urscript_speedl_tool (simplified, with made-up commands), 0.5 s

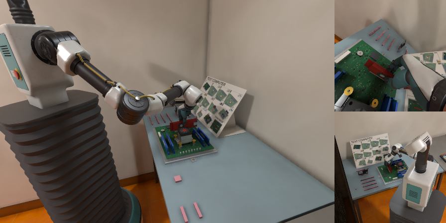R 72 428 798, 1 100 1, -27 0 96, 8, tips 16 35 124, 24 58 125, 7 58 125, -10 43 56, -22 42 51. Base. Camera 510, -2 41 91, 100 6 0

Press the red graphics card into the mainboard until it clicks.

speedl(in_tool([-0.003, 0.002, -0.023, 0.00, 0.00, 0.00]), a=5)
rq_move(255)
set_thumb([0.000, 0.000, 0.000])
set_index([0.000, 0.000, 0.000])
set_middle([0.000, 0.000, 0.000])
set_ring([0.000, 0.000, 0.000])
set_little([0.000, 0.000, 0.000])
set_base([0.000, 0.000, 0.000])
